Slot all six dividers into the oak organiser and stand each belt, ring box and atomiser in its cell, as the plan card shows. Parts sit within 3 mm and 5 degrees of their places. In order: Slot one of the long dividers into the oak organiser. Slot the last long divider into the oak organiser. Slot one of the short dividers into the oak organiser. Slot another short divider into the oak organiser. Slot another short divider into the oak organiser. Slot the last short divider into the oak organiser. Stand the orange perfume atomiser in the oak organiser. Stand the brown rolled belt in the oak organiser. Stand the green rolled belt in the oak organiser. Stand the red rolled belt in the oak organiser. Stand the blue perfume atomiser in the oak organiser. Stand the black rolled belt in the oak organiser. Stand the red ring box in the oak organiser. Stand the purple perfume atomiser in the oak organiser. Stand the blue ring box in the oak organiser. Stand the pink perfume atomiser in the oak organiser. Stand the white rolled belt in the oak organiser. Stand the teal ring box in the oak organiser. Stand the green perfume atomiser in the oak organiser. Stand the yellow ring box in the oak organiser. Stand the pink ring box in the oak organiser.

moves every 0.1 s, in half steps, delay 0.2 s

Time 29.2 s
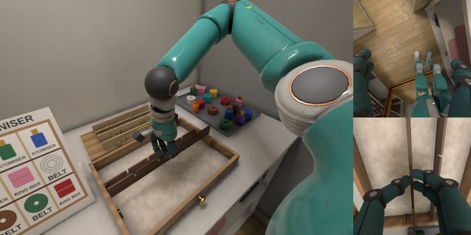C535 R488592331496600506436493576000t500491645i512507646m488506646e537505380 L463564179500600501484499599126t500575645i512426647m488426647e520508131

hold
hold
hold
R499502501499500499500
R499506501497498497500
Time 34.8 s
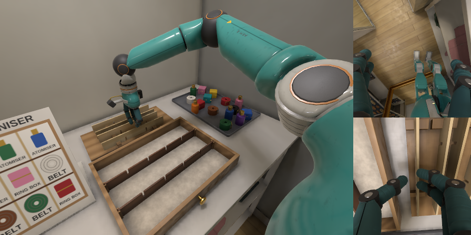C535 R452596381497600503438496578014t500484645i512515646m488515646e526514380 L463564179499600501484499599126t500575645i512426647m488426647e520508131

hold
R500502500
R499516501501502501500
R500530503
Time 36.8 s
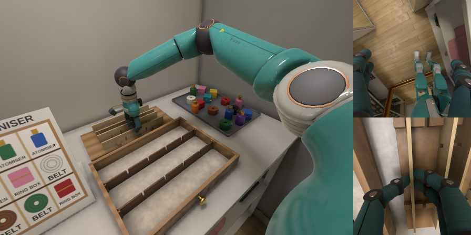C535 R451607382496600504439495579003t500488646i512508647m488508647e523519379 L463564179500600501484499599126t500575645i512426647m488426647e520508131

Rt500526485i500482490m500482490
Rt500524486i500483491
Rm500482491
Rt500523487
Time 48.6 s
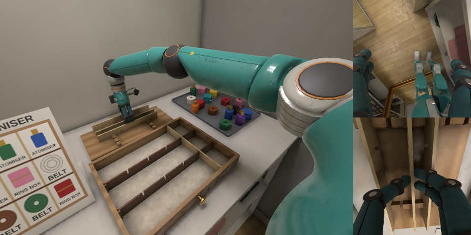C535 R438607398504600494562493422004t500489646i512510646m488510646e500532366 L463565179500600501484499599126t500575645i512426647m488426647e520508131

Rt500510495i500493497m500493497
Rt500519489i500487493m500487493
Rt500525485i500482490m500482490
Rt500523486
Rt500523487
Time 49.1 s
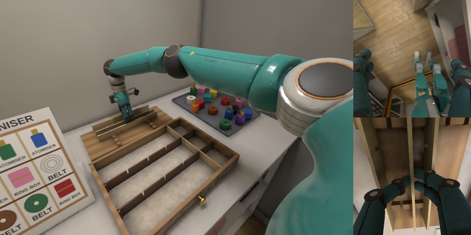C535 R438607398504600494562493422000t500492645i512508646m488508646e500532366 L463564179500600501484499599126t500575645i512426647m488426647e520508131

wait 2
R500476500
R500452497
R503434489500494500500
R507436478500486500500
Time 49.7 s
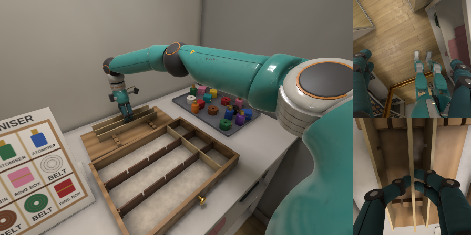C535 R438604398503600494562493422000t500492644i512508646m488508646e500531366 L463564179500600501484499599126t500575645i512426647m488426647e520508131

R512458462500476500500
R518480446499468499500
R522494437499464499500
R520498436500464500500e532468514
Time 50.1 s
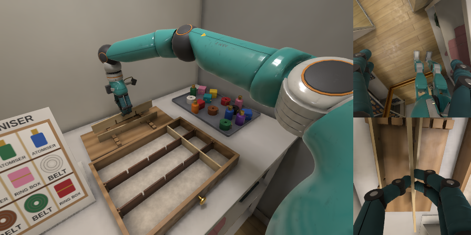C535 R440593392504600495571494430000t500492644i512508646m488508646e506521370 L463564179500600501484499599126t500575645i512426647m488426647e520508131

R519500434500464500500
R520500433499462499500
R520500436499462499500
R520500436497462500500
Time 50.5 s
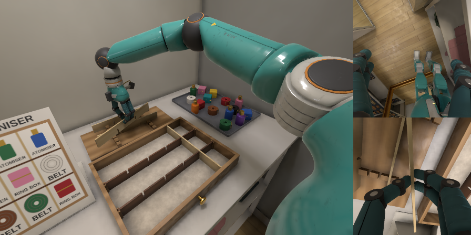C535 R444592378505600497588494452000t500492644i512508646m488508646e513515374 L463565179500600501484499599126t500575645i512426647m488426647e520508131

R520500436499462499500
R520500436499464499500
R520500436499464499500
R520500436500462500500
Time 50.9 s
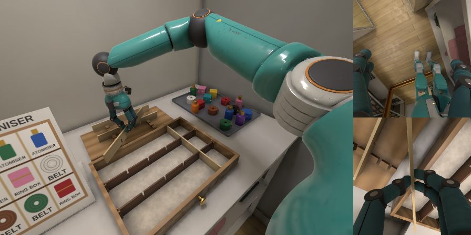C535 R449592365507600498598493479000t500492644i512508646m488508646e517513375 L463564179500600501484499599126t500575645i512426647m488426647e520508131

R522500435500462500500
R520500436499464499500
R520498436499464499500
R520500436499462499500
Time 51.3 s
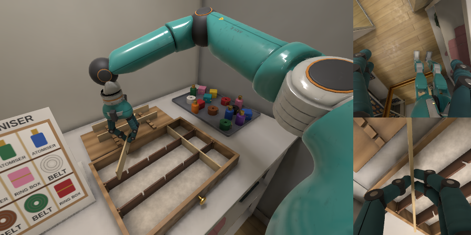C535 R453592351507600500600493507000t500492644i512508646m488508646e518512376 L463564179500600501484499599126t500575645i512426647m488426647e520508131

R520500436499462499500
R522500435500462500500e486494491
R520500436500464500500
R520500436499464499500
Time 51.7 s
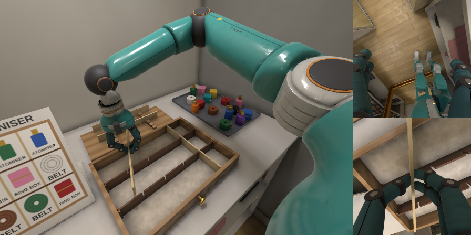C535 R457592339507600502595493531000t500492644i512508646m488508646e516512375 L463564179500600501484499599126t500575645i512426647m488426647e520508131

R520502439500466497500
R517500444500468500500
R513504461500476500500
R508510476500486500500
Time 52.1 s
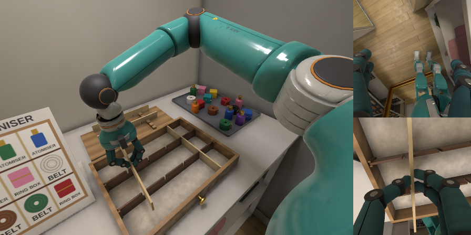C535 R462592324507600504582492557000t500492644i512508646m488508646e511512372 L463565179500600501484499599126t500575645i512426647m488426647e521508131

hold
hold
R500500500
hold
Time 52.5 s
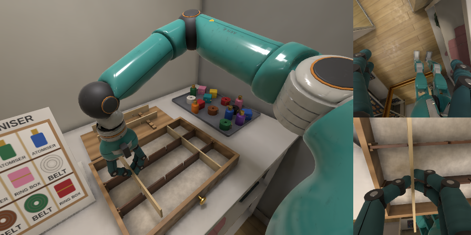C535 R464593319506600505576492565000t500492644i512508646m488508646e509513370 L463564179500600501484499599126t500575645i512426647m488426647e521508131

Rt500522488i500482491m500482491
R500504500
R500508500500498500500
R500512500
R501512501
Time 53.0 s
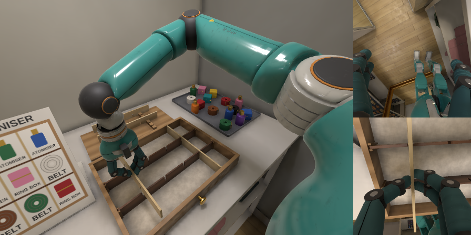C535 R464594319506600505576492565000t500492645i512508646m488508646e509513370 L463564179500600501484499599126t500575645i512426647m488426647e521508131

R501510501
R500510500
R500512500
R500512500
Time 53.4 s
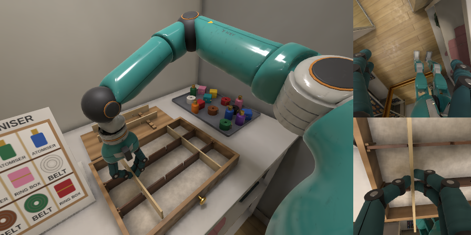C535 R464596319506600505575492565000t500492645i512508646m488508646e508514370 L463564179500600501484499599126t500575645i512426647m488426647e521508131

R500510500
R500510500
R500494500
hold
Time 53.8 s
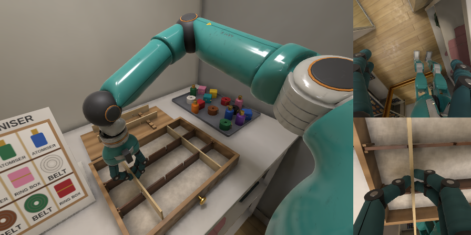C535 R464599320506600505576492565000t500492645i512508646m488508646e508515370 L463564179500600501484499599126t500575645i512426647m488426647e521508131

hold
hold
hold
hold
R499494499500500503500
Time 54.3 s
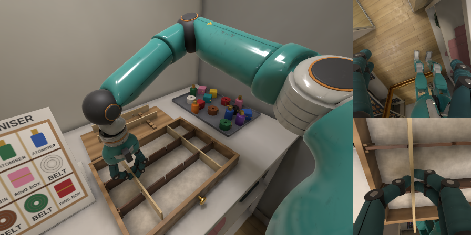C535 R464598320506600505575492565000t500492645i512508646m488508646e508515370 L463564179500600501484499599126t500575645i512426647m488426647e521508131

R499488499
R500488500
R500492500
R499496501
R499504501
